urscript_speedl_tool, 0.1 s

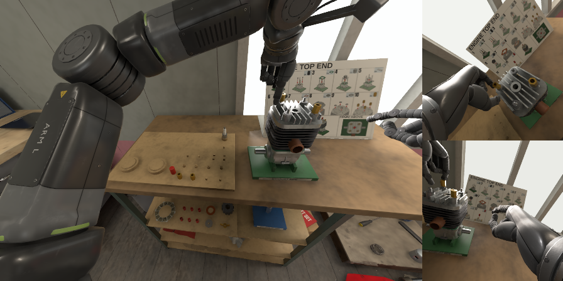R 359 231 232, -32 82 47, 30 -38 87, 0, tips 33 78 94, 29 110 121, 5 40 64, -10 38 59, -22 37 55. L 167 166 370, 0 100 0, -42 0 -91, 11, tips 16 -28 124, 16 -66 125, 6 -43 74, -10 -40 66, -21 -39 60. Base. Head 25 30. Camera 410, -5 64 77, 100 8 0

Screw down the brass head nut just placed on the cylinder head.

speedl(in_tool([-0.006, 0.001, 0.001, 0.00, 0.00, 0.00]), a=5) # right
rq_move(255) # right
set_thumb([0.000, 0.000, 0.000]) # right
set_index([0.000, 0.000, 0.000]) # right
set_middle([0.000, 0.000, 0.000]) # right
set_ring([0.000, 0.000, 0.000]) # right
set_little([0.000, 0.000, 0.000]) # right
speedl(in_tool([0.036, -0.108, 0.004, 0.00, 0.00, 0.00]), a=5) # left
rq_move(224) # left
set_thumb([0.000, 0.000, 0.000]) # left
set_index([0.000, 0.000, 0.000]) # left
set_middle([0.000, 0.000, 0.000]) # left
set_ring([0.000, 0.000, 0.000]) # left
set_little([0.000, 0.000, 0.000]) # left
set_base([0.000, 0.000, 0.00])
set_head([0.00, 0.00])
